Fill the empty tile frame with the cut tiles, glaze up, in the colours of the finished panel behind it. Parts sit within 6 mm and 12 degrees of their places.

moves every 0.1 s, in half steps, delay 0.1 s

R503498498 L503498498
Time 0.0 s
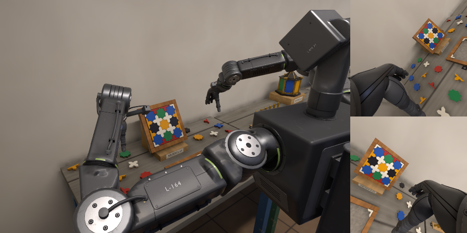C525 R540603499500600500460500592081t513490603i518589604m503590605r489590602l476588586e625546473 L455597411500600500540500408080t513510603i518411604m503410605r489410602l476412586e469585321

Lm500501500
Li498500500m500516499r500509501l500502501
Li497500500m500537488r500536496l502520506
L503498500i496500500m501547468r502554473l505545497
Li497500500m502535463r502544457l506551473
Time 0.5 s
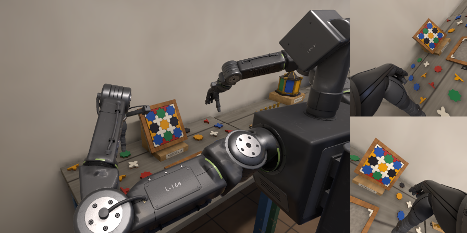C525 R540603499501600500460500592081t513490603i518589604m503590605r489590602l476588586e625546473 L455597411501600500540500408068t513510603i515411604m504448592r489447596l478435591e469585321

Lr502520462l503532461
Lm501504489l502510471
Lm500501495l500500486
Lm500500496r500499496
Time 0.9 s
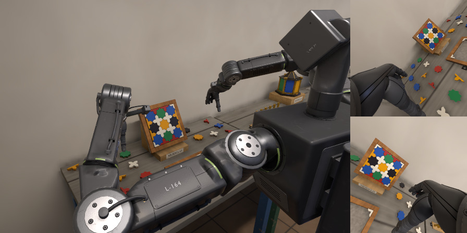C525 R540603499501600500460500592081t513490603i518589604m503590605r489590602l476588586e625546473 L455597411501600500540500408060t513511603i513412604m505464566r491467559l482467553e469585322

Rm500499500 Ll500499498
Ri498500500m500484499r500491501l500498501 Ll500500499
Ri496500500m500463488r500464495l502480506
Ri496500500m501453468r502446473l505455497
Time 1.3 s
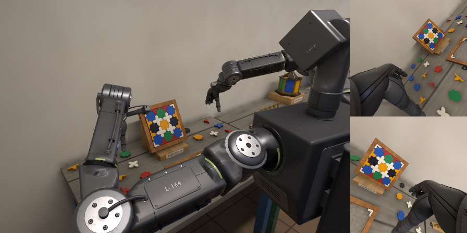C525 R540603499501600500460500592081t513490603i517589604m503579605r489584603l476586587e625546473 L455597411501600500540500408060t513511603i513412604m505464563r491466556l482467551e469585322

Ri497500500m502465463r502457456l506449473
Rl503468461
Rm501496489l502490471
Rm500499494l500500486
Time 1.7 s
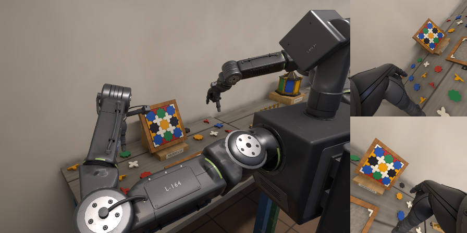C525 R540603499501600500460500592061t513490603i513589604m505537567r491533561l482532559e625546473 L455597411501600500540500408060t513511603i513412604m505464563r491466556l482467550e469585322

R503500500r500500496
Rm500500497r500501497l500501497 L503500498
Rr500501497l500500499e497496502 Le502492496
R503500498e496490505 Le505484494
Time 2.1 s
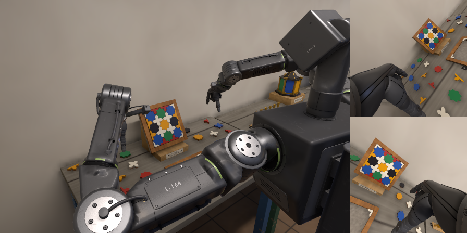C525 R540603499501600500460500592061t513489603i513589604m505536563r491534556l482533550e625546473 L454597411501600500540500408060t513511603i513412604m505464563r491466556l482467550e469585321

R503500498e495482506 Le507474490
Re493478508 Le509468488
Re493476508 Le509464488
Re493476508 Le509462488
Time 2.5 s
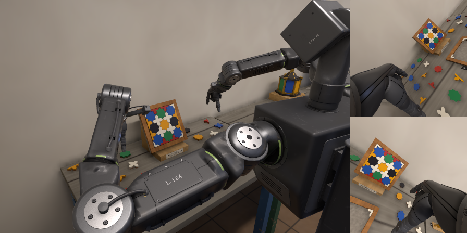C525 R540603499501600500460500592061t513489603i513589604m505536563r491534556l482532550e625544474 L455597411501600500540500408060t513511603i513412604m505464563r491466556l482467550e470582320

Re493480508 Le507464490
R503498498e494484505 Le505472494
Re495490504 L504496499
hold
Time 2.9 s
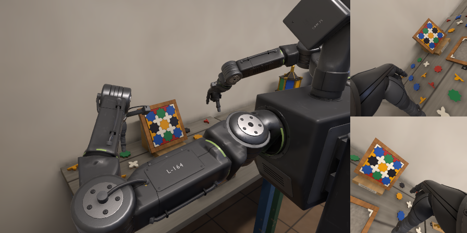C525 R540603499501600500460500592061t513489603i513589604m505536563r491534556l482532550e624540475 L455598411501600500540500408060t513511603i513412604m505464563r491466556l482467550e471576318

hold
L502498499
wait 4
L504500499
L503504500500496497500
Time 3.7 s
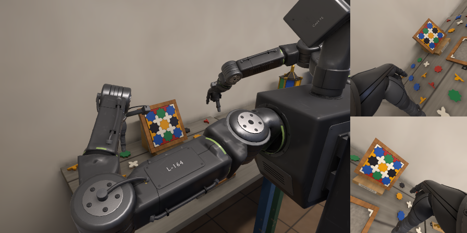C525 R540603499501600500460500592061t513489603i513589604m505536563r491534556l482532550e624539475 L454597411501600500540500408060t513511603i513412604m505464563r491466556l482467550e471575318

L498510501502494493500e500512503
L497516502503490490500e499516506
L496524505502488486500e497522510
L496530508503484483500e497526512
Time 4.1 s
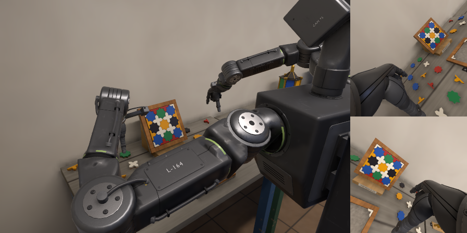C525 R540603499501600500460500592061t513489603i513589604m505536563r491534556l482532550e624539475 L454600411505600501543499410060t513511603i513412604m505464563r491466556l482467550e471576318

L496536511503482480500e496528515
L498542514503480478500e496530518
L500548520504478475500e495536521
L503554525503476473500e495540526
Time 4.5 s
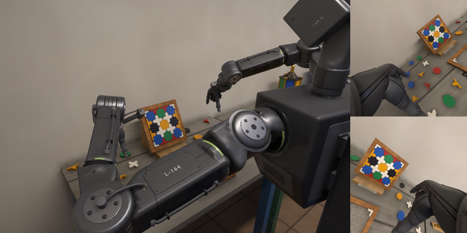C525 R540603499501600500460500592061t513489603i513589604m505536563r491534556l482532550e624539475 L453607414518598504553493416060t513511603i513412604m505464563r491466556l482467550e471583321

L507560532501476472500e492542533
L511564539500476470500e491542539
R503500500 L516566545499478468500e490542544
L522568551497478470500e489540553
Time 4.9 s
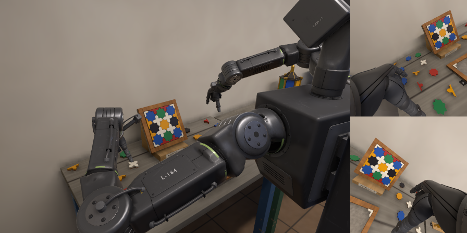C525 R540603499501600500460500592061t513489603i513589604m505536563r491534556l482532550e624539475 L455617419533594507562485423060t513511603i513412604m505464563r491466556l482467550e470588325

L528570559494478472500e488538558
L535570564493480473500e486534565
L537566567491480477500e485528571
L541564569487482479500e483522575
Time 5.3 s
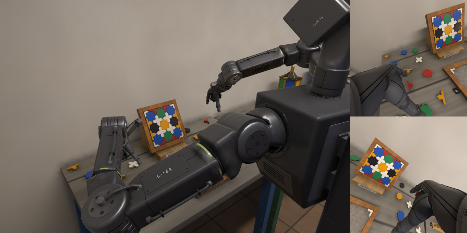C525 R540603499501600500460500592061t513489603i513589604m505536563r491534556l482532550e624539475 L459628429547588509567471432060t513511603i513412604m505464563r491466556l482467550e468594334

L541560569487484485500e482512580
L538556569484484489500e483506582
L533550565484484495500e482494583
L525544558481484501500e483486582
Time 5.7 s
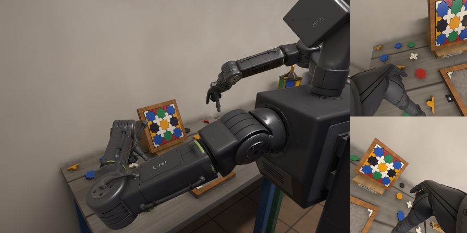C525 R540603499501600500460500592061t513489603i513589604m505536563r491534556l482532550e624539475 L466639441555583506570459442060t513511603i513412604m505464563r491466556l482467550e465597347

L515538554482484509500e482474580
L503532545482482513500e484468576
L488526538483482517500e485460571
R503498498 L475518531484480522500e487456567
